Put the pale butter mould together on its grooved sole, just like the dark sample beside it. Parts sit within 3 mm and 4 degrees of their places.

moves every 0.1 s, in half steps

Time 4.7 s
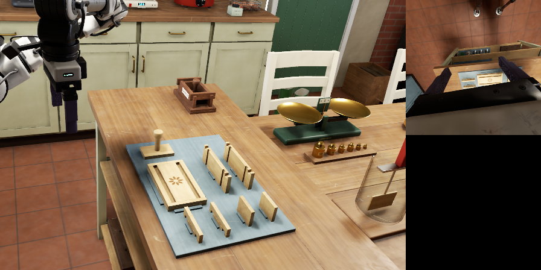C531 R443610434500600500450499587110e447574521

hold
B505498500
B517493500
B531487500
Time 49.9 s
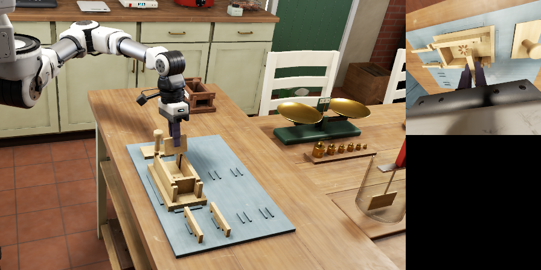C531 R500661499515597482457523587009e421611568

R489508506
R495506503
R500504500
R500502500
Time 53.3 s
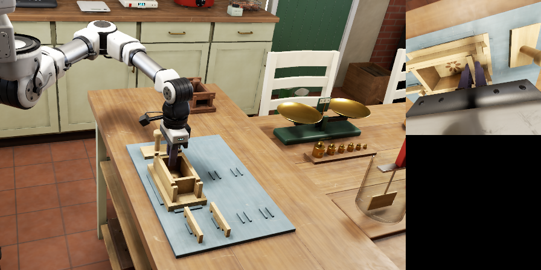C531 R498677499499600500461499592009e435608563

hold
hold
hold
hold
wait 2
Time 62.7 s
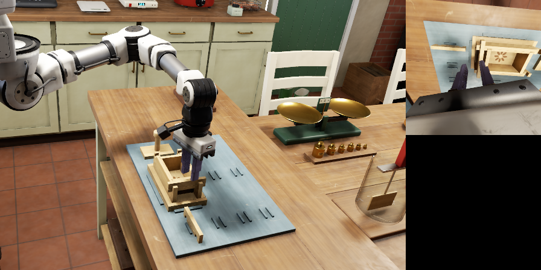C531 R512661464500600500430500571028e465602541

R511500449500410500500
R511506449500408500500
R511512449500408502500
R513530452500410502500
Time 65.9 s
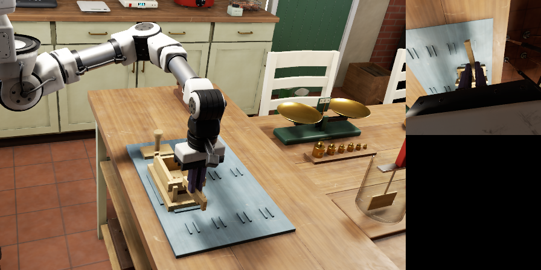C531 R514659452498600499416498446009e472595531

R460472609492418509500
R459490616490410508500
R458498620491408506500
R460502621489408506500
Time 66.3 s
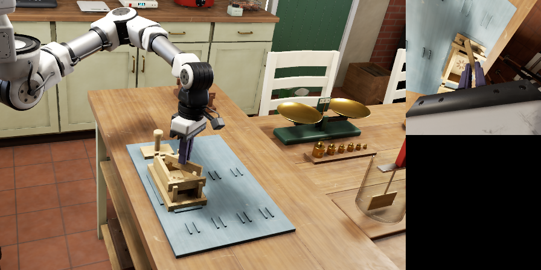C531 R507655472496600492456491411009e451592550

R460506619489410504500
R463512615487412502500
R468524598490426500500
R476534577492442499500e411518533
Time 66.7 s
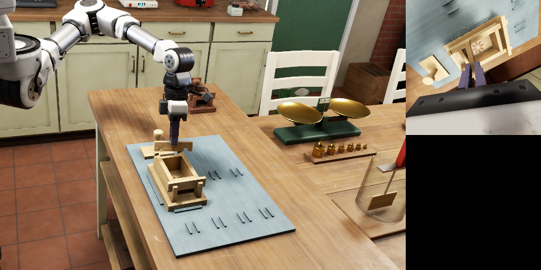C531 R498658498504598482523481404009e425593564

R486534546498466500500e452520518
R494524521500484500500e478512508
R499514506
hold
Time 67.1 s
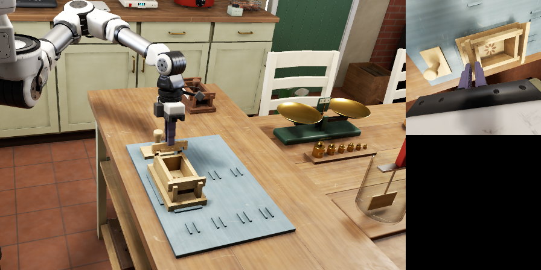C531 R496663504507598481538480410009e418596566

R500500500500500498500
hold
hold
hold
R500502500
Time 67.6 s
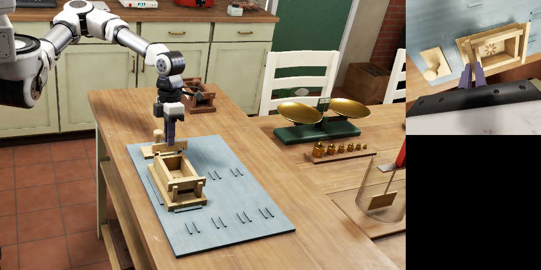C531 R496663504508598481538480410009e417596566

R500506498
R500510498498500500500
R500512500
R500512500
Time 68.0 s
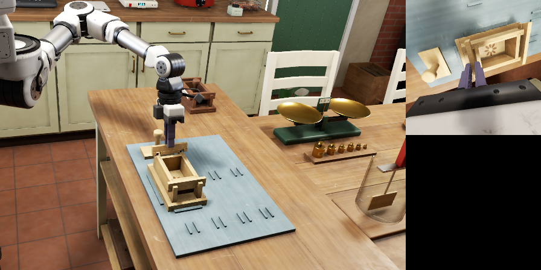C531 R496665504508598481538479410009e418597566

R500512500
R500512500
R498508502
R497504504
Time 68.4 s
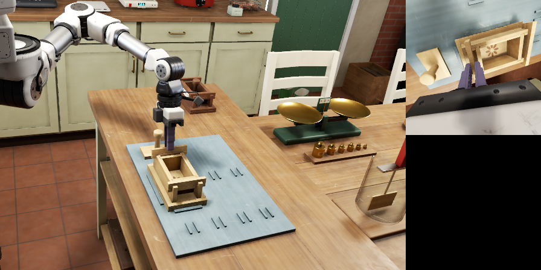C531 R496667504508598481538479410009e418598566

R500504502508498503500
R502504500517498507500
R503506496523500508500
R501508496521500508500
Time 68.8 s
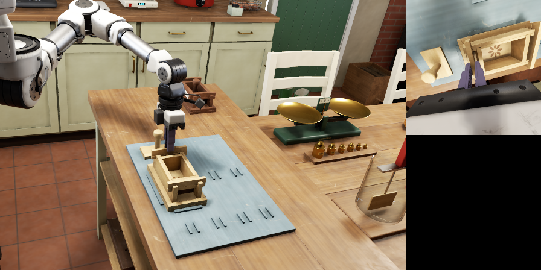C531 R496668504504599490539489409009e423593564

R501510496517500507500
R500508498513500506500
R500504500508500503500
R500500500
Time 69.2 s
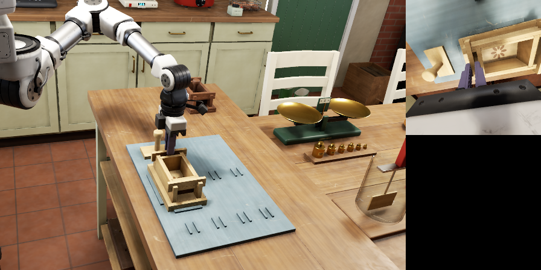C531 R496669504500600500539500408009e430590561

hold
hold
hold
R500500500500500500510
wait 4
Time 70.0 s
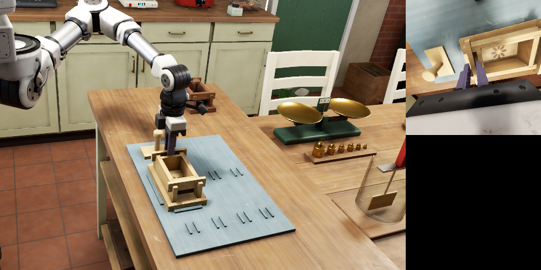C531 R496669504500600500539500408019e430590561

hold
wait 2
R500490500
R498478502500504500500
R496470509500518500500
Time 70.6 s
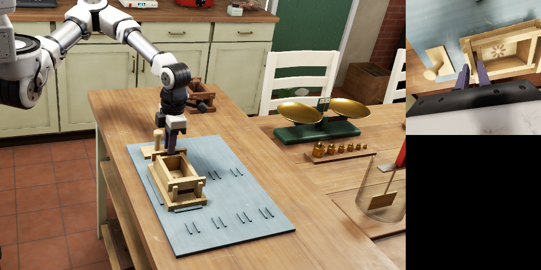C531 R496667504500600500539500408019e429589561

R493470519500534500531
R488480530500556500500
R482494542500576500500
R481500547502588500500
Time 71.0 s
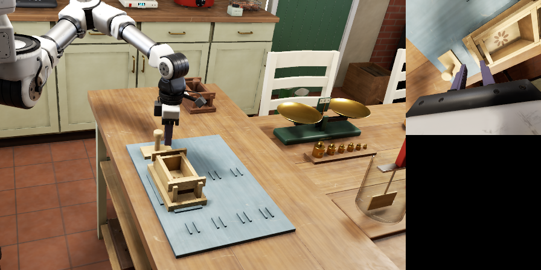C531 R494663508500600500510500401030e422590563

R479500551502590500500
R479500551502592500500
R479500551500592500500
R481500549500592502500
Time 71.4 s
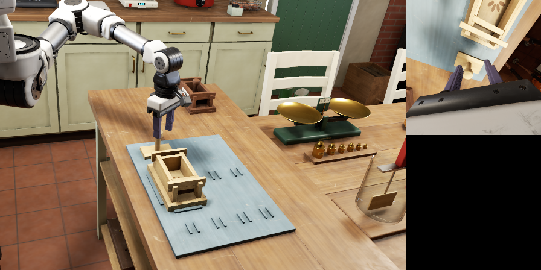C531 R489663519500600500448500415050e412595567

R481502547502586502500
R485504536502568500500
R489504525500548500500
R496504513500526500500
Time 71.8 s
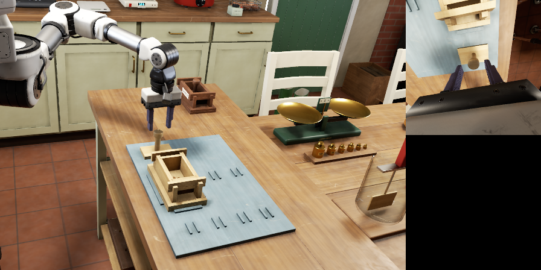C531 R486664527500600500411500454050e406598568

hold
hold
hold
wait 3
R500516500
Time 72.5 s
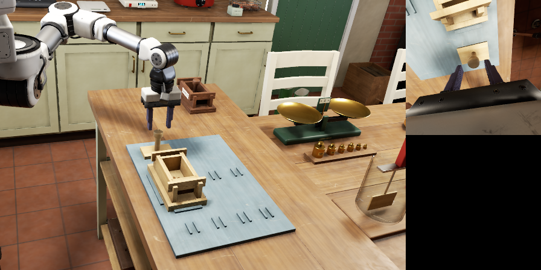C531 R486664528500600500408500461050e405599568

R500530500
R500538500
R500534500500500502460
R500524500500500500460
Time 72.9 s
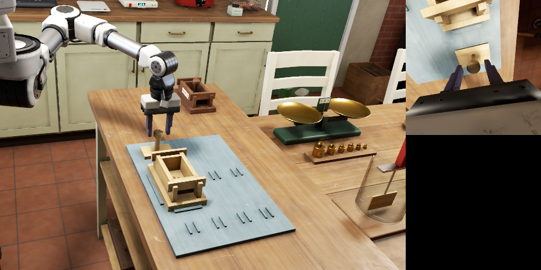C531 R486671528499600500408499461050e406602569

R500512500500500500460
hold
R500500500500500500464
R500500500
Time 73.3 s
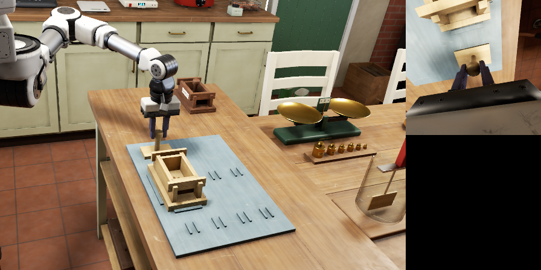C531 R486672528499600500408499461028e406603569

hold
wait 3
R500488500
R500470498500498500500
R504444491500490500500
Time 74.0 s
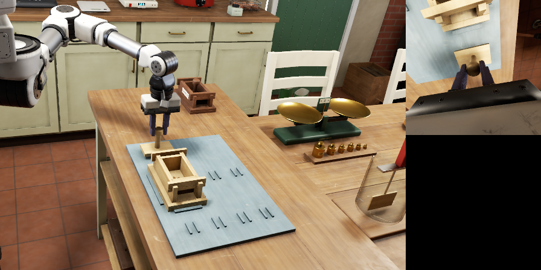C531 R486668528499600500409499459028e406601569

R510422479502478502500
R518410458501454504500
R527408440501434504500
R534422427501418506500
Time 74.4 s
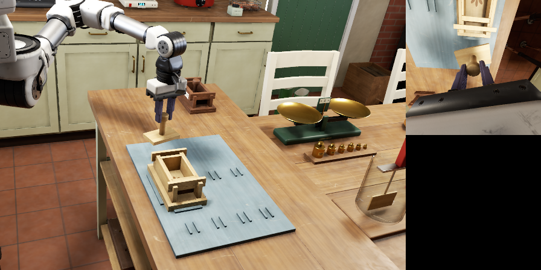C531 R490650519497600501429498430028e413590565

R535440421501412506500e580468472
R537468417501408506500e582488474
R538488415499406506500e581510478
R537502417497406506500e574506475
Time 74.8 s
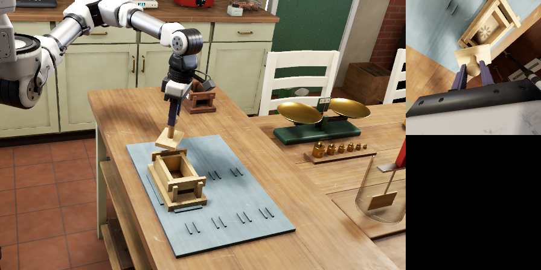C531 R498644502492600497487496401028e429585560

R535510419495410505500
R531524432495424503500
R524534447497442504500
R516532468498464502500
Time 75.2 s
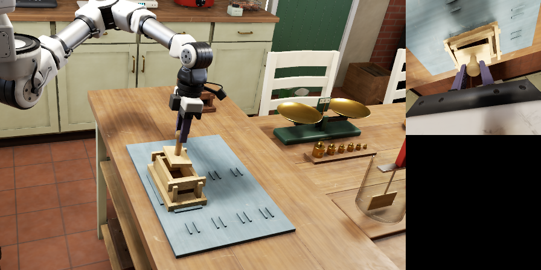C531 R504650489492599491536495407028e441584554

R507524485498482500500
R503512496
R500504500
hold
hold
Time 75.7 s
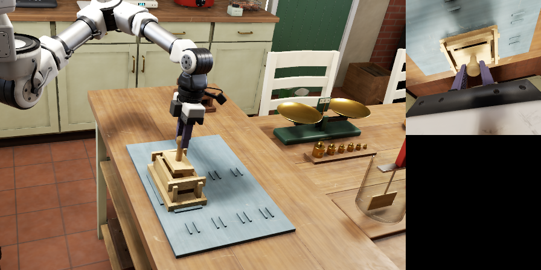C531 R504652488493599490540494409028e442585554

hold
R500500500500500502500
R502502500
R502504500499500504500
R502504500
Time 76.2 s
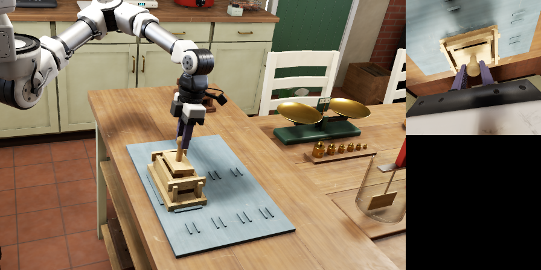C531 R504652488491599490540494409028e443586554

R500504500
R500506500
R500508502
R503506507
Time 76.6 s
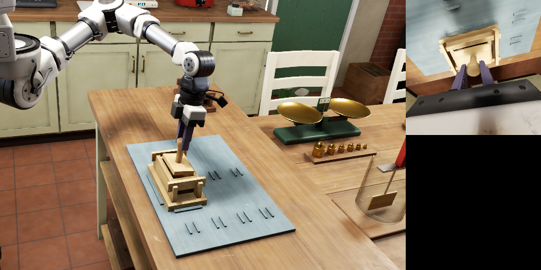C531 R504653488491599490540494409028e443586554

R503506507500500498500
R500506502505500497500
R497508495507500495500
R497508495507500493500
